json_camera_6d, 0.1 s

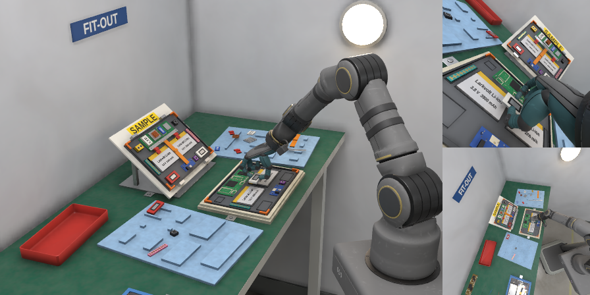R 95 87 1556, -1 94 35, -90 -16 41, 11, tips 15 23 91, 15 54 92, 6 37 53. Base. Camera 764, -3 -91 -41
{"arm": {"position": [0.095, 0.087, 1.556], "rotation": [-0.438, 0.314, -0.843, -0.899, -0.160, 0.408], "gripper": 0.011, "thumb": [0.015, 0.023, 0.091], "index": [0.015, 0.054, 0.092], "middle": [0.006, 0.037, 0.053]}, "base": [0.000, 0.000, 0.000]}

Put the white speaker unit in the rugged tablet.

{"arm": {"position": [0.149, 0.071, 1.591], "rotation": [-0.432, 0.317, -0.844, -0.902, -0.153, 0.404], "gripper": 0.000, "thumb": [0.015, 0.028, 0.089], "index": [0.015, 0.049, 0.090], "middle": [0.006, 0.037, 0.054]}, "base": [0.000, 0.000, 0.000]}
